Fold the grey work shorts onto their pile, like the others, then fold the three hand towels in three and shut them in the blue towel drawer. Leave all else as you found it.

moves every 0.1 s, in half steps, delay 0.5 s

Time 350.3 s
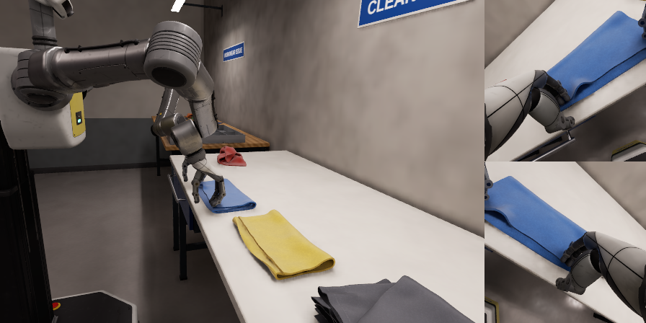C514 R472594479480598493592521533035t514525634i525576635m507576635r489577632e465488404 L453594534480598493408479467035t514475634i525424635m506424635r489423631e420483596

R496438498500500498500 L491438505500500498500e484446505
R498428498500500496500 L495428510500500496500e477440508
R506426499501500494500 L503426514503500494500
R516426503503500492500 L511426515503500492500
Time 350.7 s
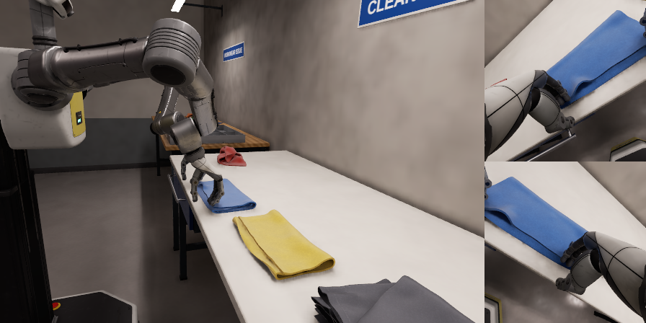C514 R471592479479597493592522533035t514525634i525576635m507576635r489577632e464487404 L452592534479597493408478467035t514475634i525424635m506424635r489423631e419481596

R528428505503500492500 L520428518503500492500
R538430505503500490500 L532428523503500490500e469446505
R547432508503500490500 L542432528505500490500
R555434509503500490500e488472497 L550434529505500490500
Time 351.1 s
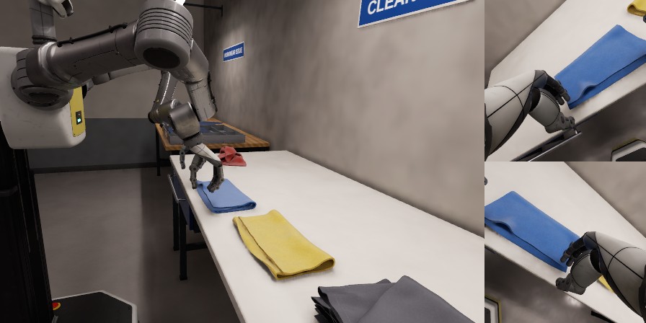C514 R471579478481598493592520533035t514525634i525576635m507576635r489577632e462479400 L451580536481598493408480467035t514475634i525424635m506424635r489423631e416471597

R561438510503500490500e492476501 L553440531503500490500
R561448512503500492500e496482502 L553448531503500492500
R553460511503500492500 L548458526503500494500
R537472507 L535472517503500494500
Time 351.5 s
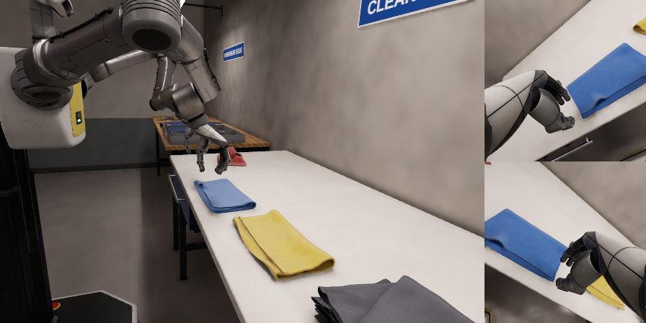C514 R478565480487599496593513533035t514525634i525576635m507576635r489577632e457472396 L457565540487599495407487467035t514475634i525424635m506424635r489423631e409459599

R522484504 L519484510
R506492501500500498500
hold
L496498502
